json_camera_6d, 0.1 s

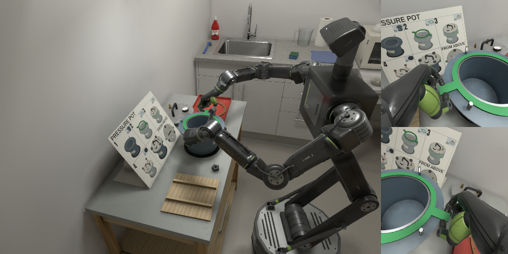R 89 -77 1427, -4 96 28, -96 -11 26, 8, tips 18 30 107, 19 62 108, 6 45 63, -10 43 56, -22 42 51. L 23 63 1238, 18 41 89, 96 14 -26, 7, tips 18 -31 106, 18 -62 107, 6 -45 63, -10 -43 56, -22 -42 51. Base. Camera 910, -5 -81 -59
{"right": {"position": [0.089, -0.077, 1.427], "rotation": [-0.285, 0.260, -0.923, -0.958, -0.113, 0.264], "gripper": 0.008, "thumb": [0.018, 0.030, 0.107], "index": [0.019, 0.062, 0.108], "middle": [0.006, 0.045, 0.063], "ring": [-0.010, 0.043, 0.056], "little": [-0.022, 0.042, 0.051]}, "left": {"position": [0.023, 0.063, 1.238], "rotation": [0.235, -0.900, 0.367, 0.956, 0.144, -0.256], "gripper": 0.007, "thumb": [0.018, -0.031, 0.106], "index": [0.018, -0.062, 0.107], "middle": [0.006, -0.045, 0.063], "ring": [-0.010, -0.043, 0.056], "little": [-0.022, -0.042, 0.051]}, "base": [0.000, 0.000, 0.000]}

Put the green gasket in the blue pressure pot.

{"right": {"position": [0.090, -0.077, 1.428], "rotation": [-0.285, 0.258, -0.923, -0.958, -0.112, 0.264], "gripper": 0.000, "thumb": [0.018, 0.039, 0.103], "index": [0.020, 0.052, 0.103], "middle": [0.006, 0.045, 0.063], "ring": [-0.010, 0.043, 0.056], "little": [-0.021, 0.041, 0.051]}, "left": {"position": [0.024, 0.062, 1.238], "rotation": [0.234, -0.900, 0.368, 0.956, 0.143, -0.257], "gripper": 0.000, "thumb": [0.017, -0.037, 0.103], "index": [0.020, -0.051, 0.102], "middle": [0.006, -0.045, 0.063], "ring": [-0.010, -0.043, 0.056], "little": [-0.021, -0.041, 0.051]}, "base": [0.000, 0.000, 0.000]}
